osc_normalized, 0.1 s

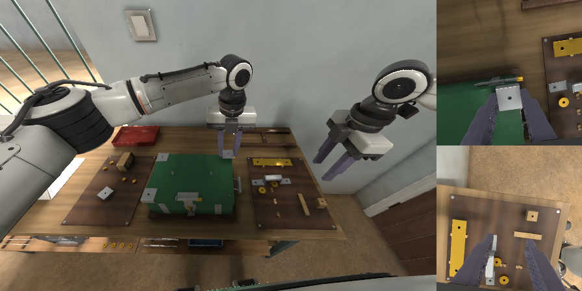R 375 -350 952, 0 0 -100, -99 13 0, 52. L 478 -76 941, 0 0 -100, -12 -99 0, 37. Base. Head -6 46. Camera 150 -8 1316, 69 -7 -72, -10 -99 0

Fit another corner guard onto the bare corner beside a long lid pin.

[0.000, 0.000, 0.000, 0.000, 0.000, 0.000, 0.19, 0.001, 0.001, -0.020, 0.000, 0.009, 0.001, 0.57, 0.000, 0.000, 0.000, 0.000, 0.000]
